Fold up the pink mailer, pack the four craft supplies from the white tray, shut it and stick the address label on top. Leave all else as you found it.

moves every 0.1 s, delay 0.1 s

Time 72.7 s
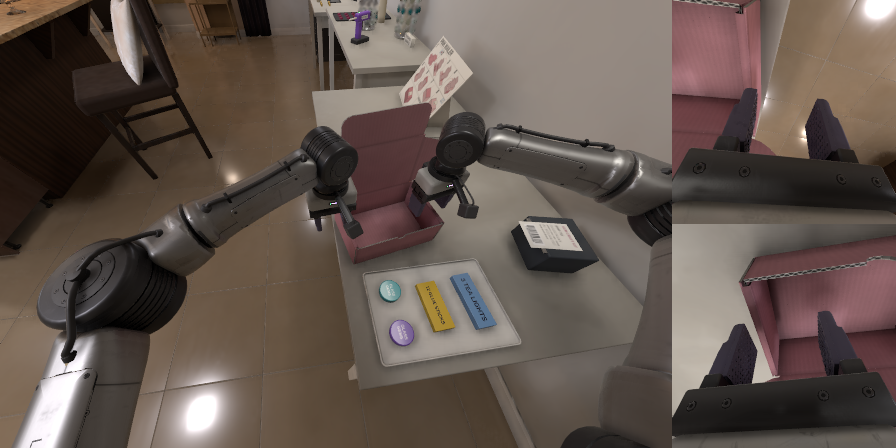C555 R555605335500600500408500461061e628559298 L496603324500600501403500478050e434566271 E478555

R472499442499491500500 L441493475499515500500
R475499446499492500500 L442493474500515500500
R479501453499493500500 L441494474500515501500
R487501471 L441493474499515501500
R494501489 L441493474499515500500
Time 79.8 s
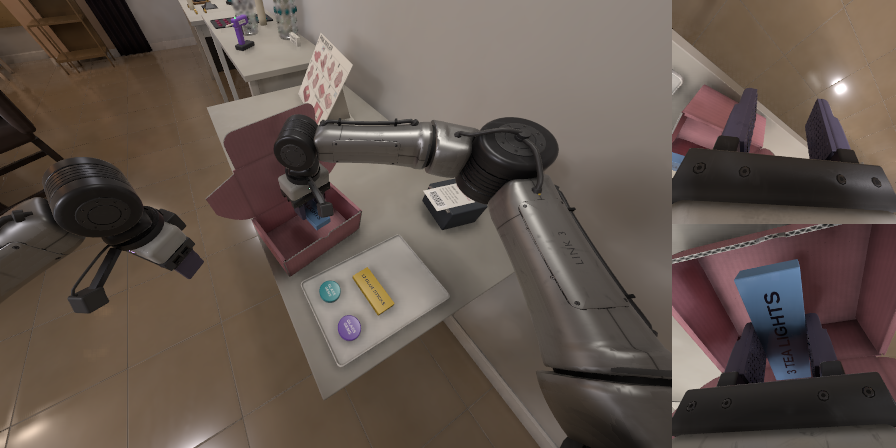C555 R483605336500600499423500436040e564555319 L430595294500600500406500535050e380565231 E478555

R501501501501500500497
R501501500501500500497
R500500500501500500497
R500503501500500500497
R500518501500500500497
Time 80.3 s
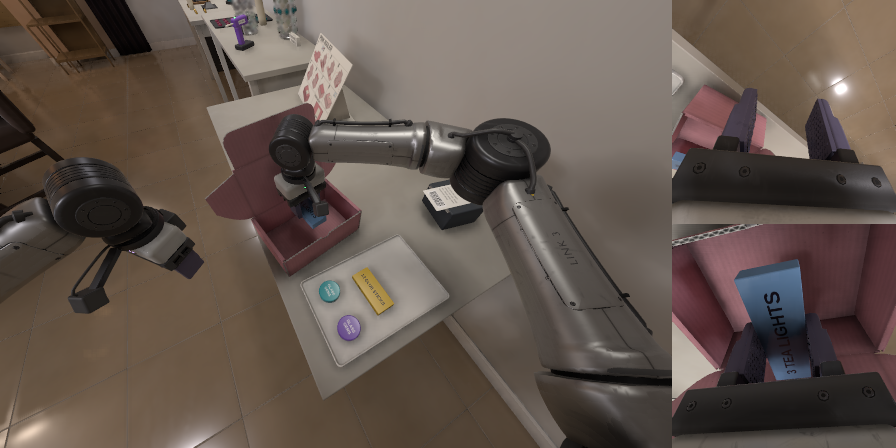C555 R482606337500600501423500436040e562556319 L430595294500600500406500535050e380565231 E478555

R501536500500500500497
R500545499
R500544500e499520501
R500538500
R500528500500500500510
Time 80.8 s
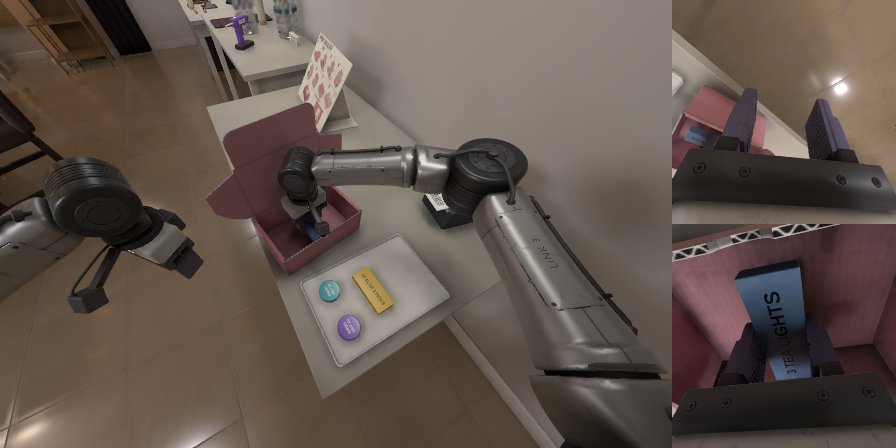C555 R482624337500600500423500436040e561564320 L430594294500600500406500535050e380565231 E478555

R500516500500500500506
hold
hold
hold
hold
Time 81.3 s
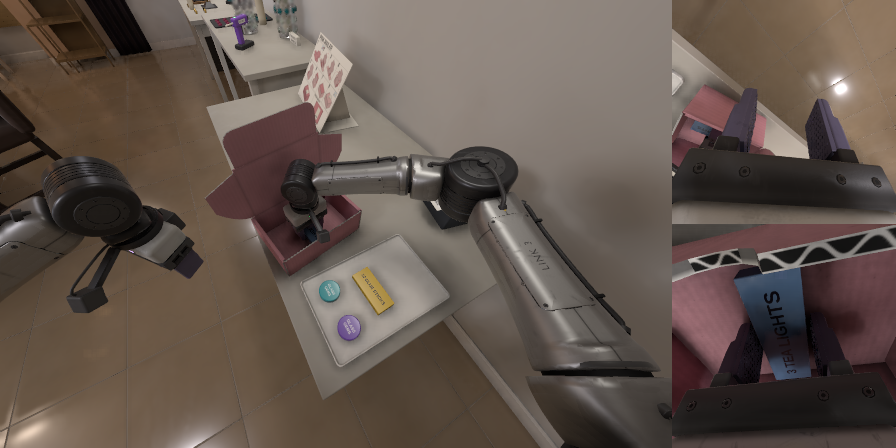C555 R482630337500600500423500436046e561568320 L430594294500600500406500535050e380565231 E478555

hold
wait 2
R500478500
R501456500
R503440497e509467498
R509441490499501500500e513465497
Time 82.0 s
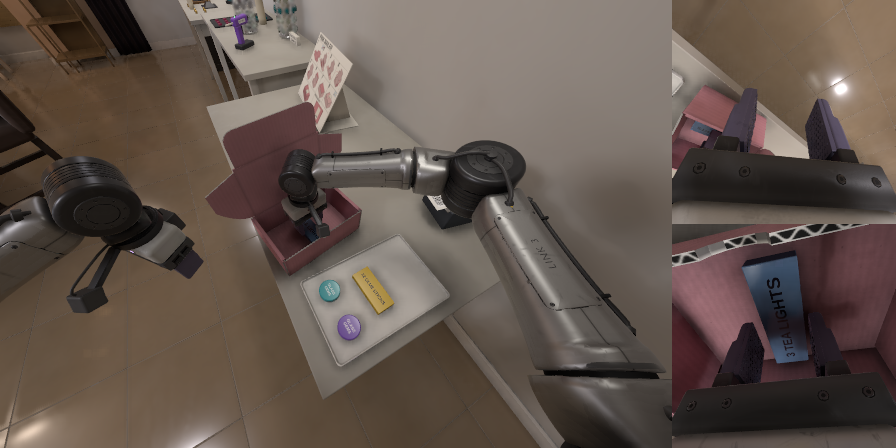C555 R482621337500600501423500436046e562564320 L430594294500600500406500535050e380565231 E478555

R523458474499503500500
R538482459500504500519
R546498449500504499500
R547503448499505500500
R547504448499505500500e546498491
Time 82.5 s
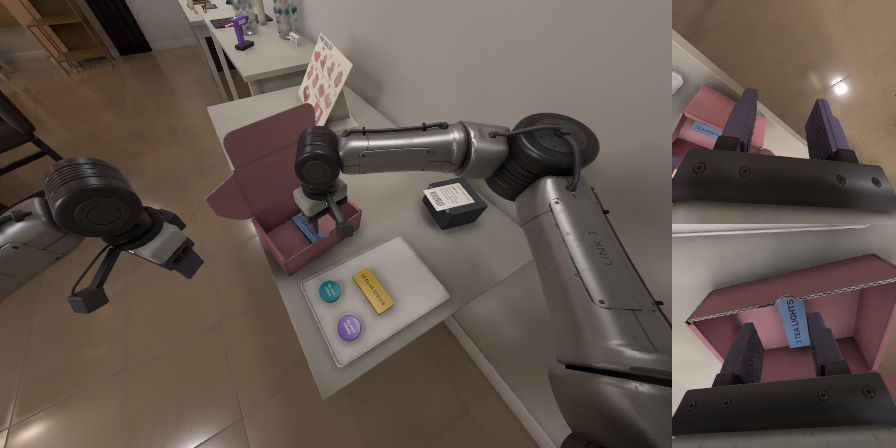C555 R496604322500600501420500440046e578553318 L430594294500600500406500535050e380565231 E478555

R547505449499505500500e544497489
R545511450499505499500
R540520455499504499500
R526533470
R512540486499501500500
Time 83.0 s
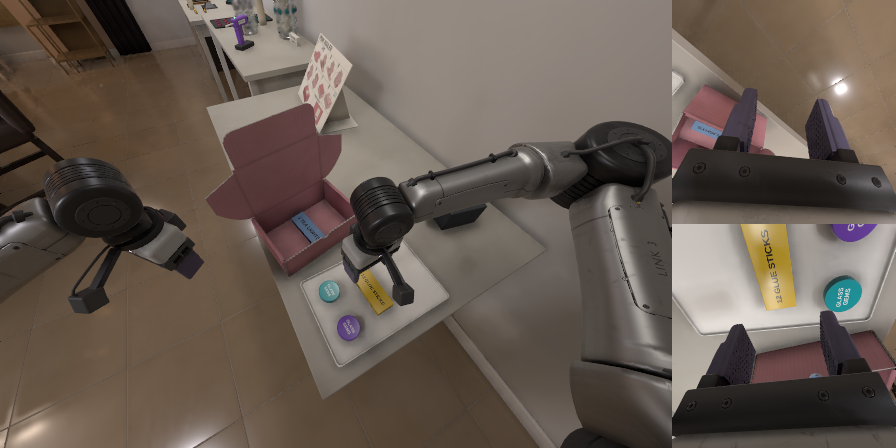C555 R519608298500600501415500447065e599554314 L430595294500600500406500535050e380565231 E478555

R502529497
hold
R500501500
hold
R500502500
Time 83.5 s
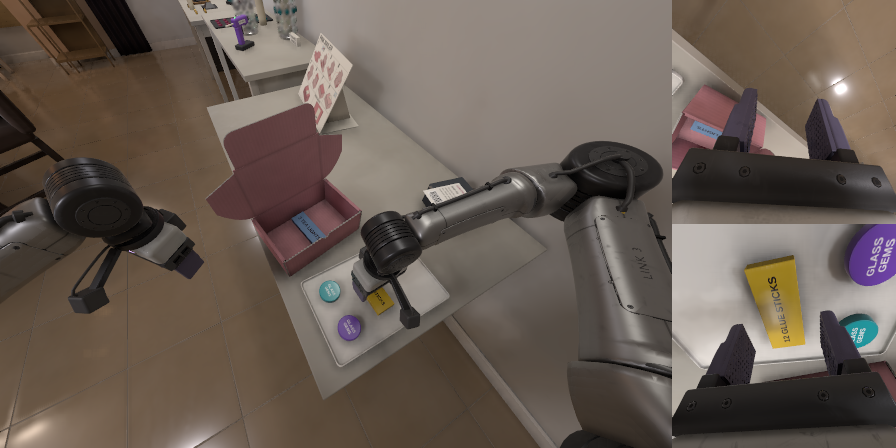C555 R522619294500600500415500447065e601561314 L430595294500600500406500535050e380565231 E478555

R501512500
R502523500
R503526500e501510501
R502521501500500500497e501507501
R501511501e499506500
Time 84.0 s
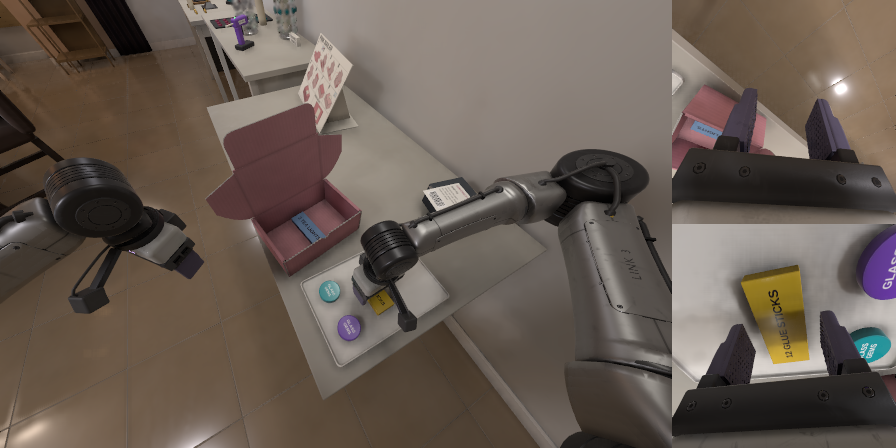C555 R523627294500600500415500447065e601565314 L430595294500600500406500535050e380565231 E478555

Re501503500
R500500500
R500500500500500500497
R500500500
R500500500500500500497
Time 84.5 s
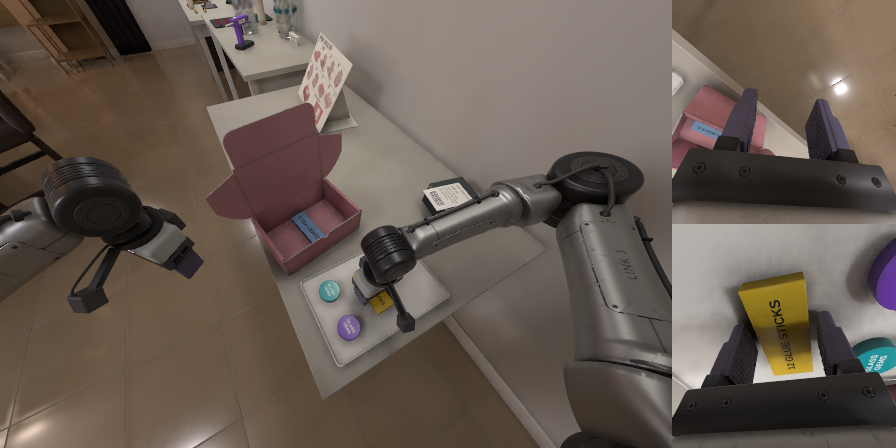C555 R523630294500600500415500447060e601566314 L430594294500600500406500535050e380565231 E478555

hold
R500500500500500500497
hold
R500500500500500500497
hold
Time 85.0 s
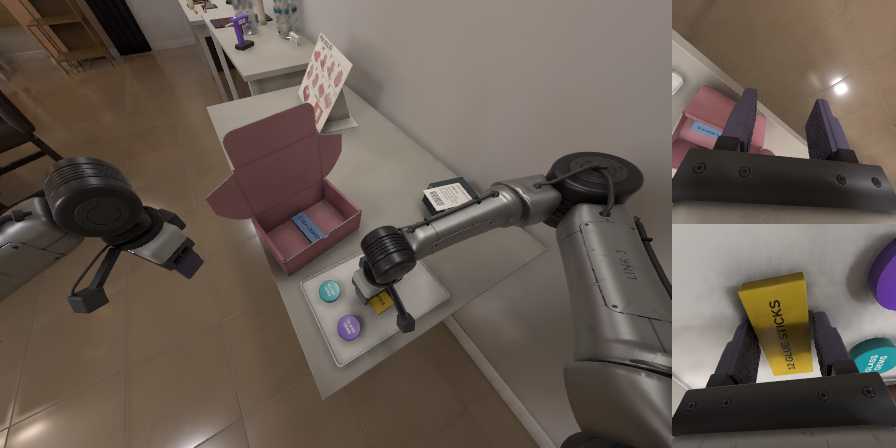C555 R523630294500600500415500447054e601566314 L430594294500600500406500535050e380565231 E478555

R500500500500500500497
hold
R500500500500500500497
hold
R500500500500500500497
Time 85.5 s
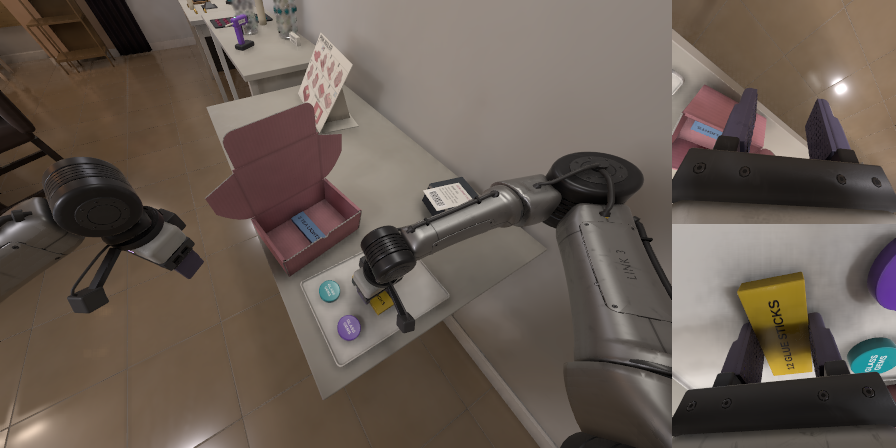C555 R523630294500600500415500447045e601566314 L430594294500600500406500535050e380565231 E478555

hold
R500497500500500500497
R500481500500500500497
R500462500500500500497
R499447503501500500497
R496445508500500500497
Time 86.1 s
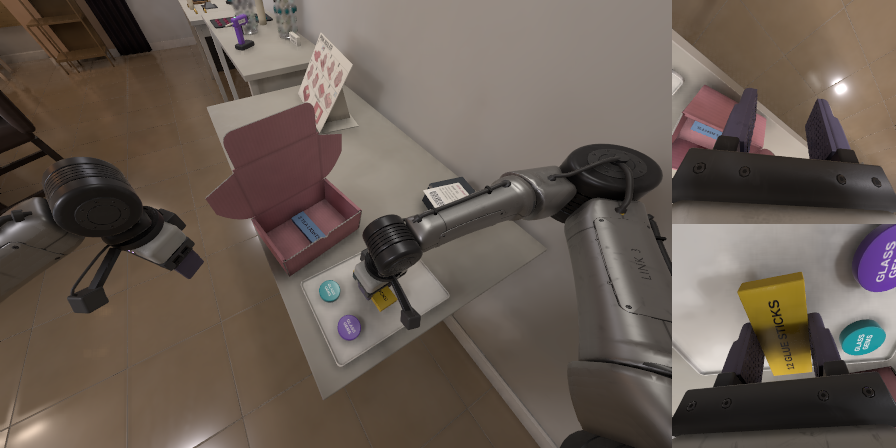C555 R523619294500600500415500447044e602562314 L430594294500600500406500535050e380565231 E478555

R487457523500498500497e493476499
R477475539500497500497e483486504
R471490550500496500497e475496508
R469499553500496500497e471503510
R469503554500496500497e468505510
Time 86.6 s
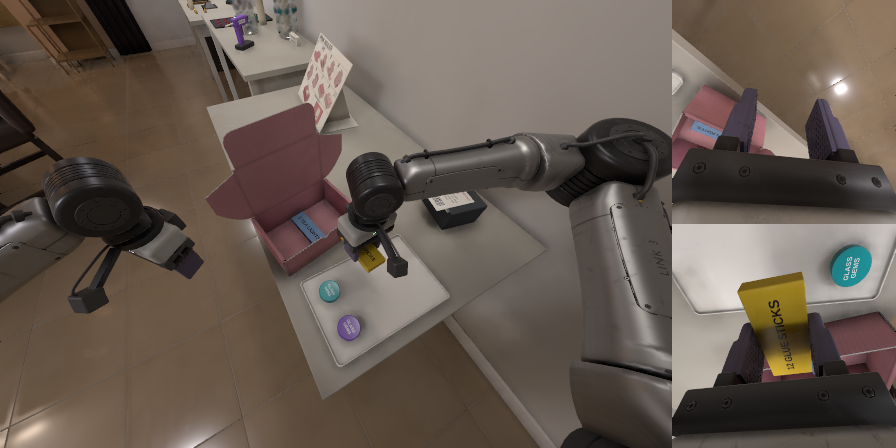C555 R514604311500600500417500444044e597553314 L430595294500600500406500535050e380565231 E478555

R469504555500496500497e466504509
R470504554501496500497e464504508
R470503553501496500497e462504507
R473503547501496500497
R478503539501497500497
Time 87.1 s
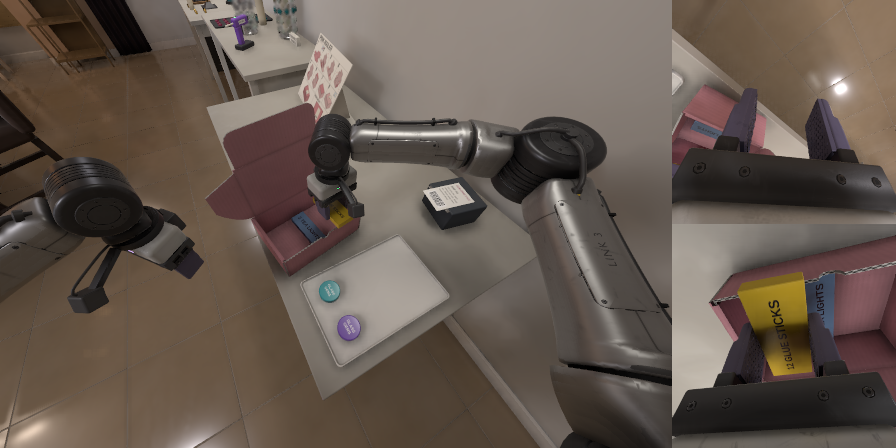C555 R498605338500600499422500438044e579555318 L430595294500600500406500535050e380565231 E478555

R487503523501498500497
R495502509501499500497
R500502501501500500497
R501501500501500500497
R500503500500500500497
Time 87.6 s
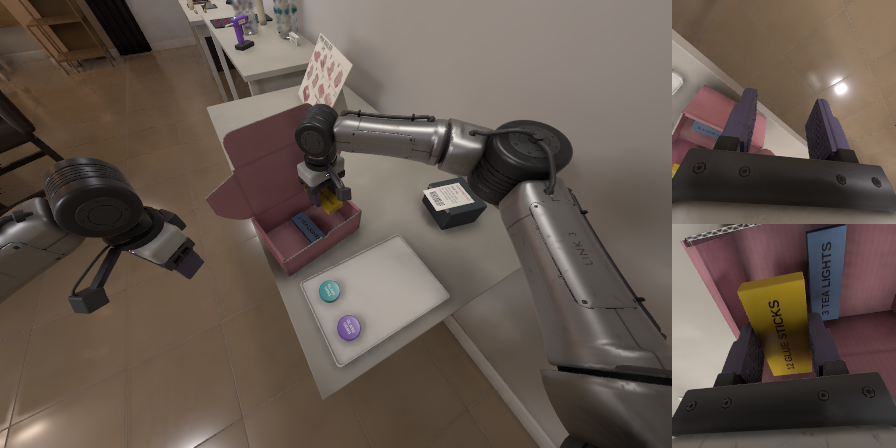C555 R493606346500600500423500436044e570556319 L430595294500600500406500535050e380565231 E478555

R500518500500500500497
R500535500500500500497
R500545499500500500497e498520502
R500544499500500500497e499520501
R500538500500500501497e499519501
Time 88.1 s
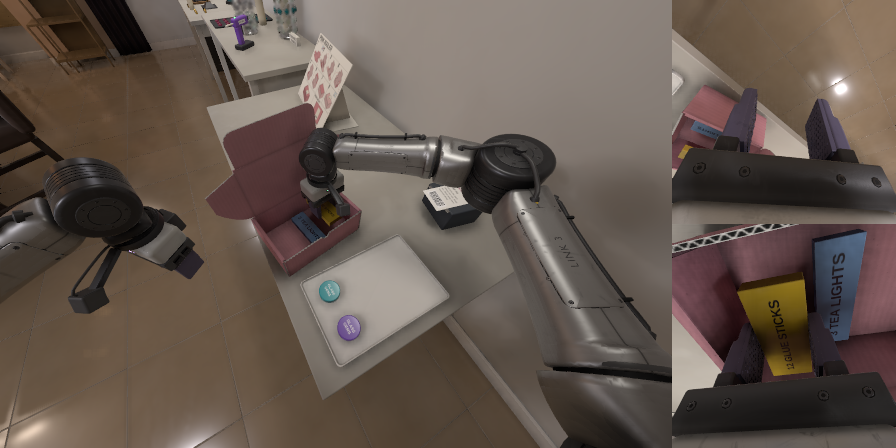C555 R493620346501600500423501436044e570562320 L430595294500600500406500535050e380565231 E478555

R500529501500500500506e499514500
R500516500
R500506500500500500500
hold
hold
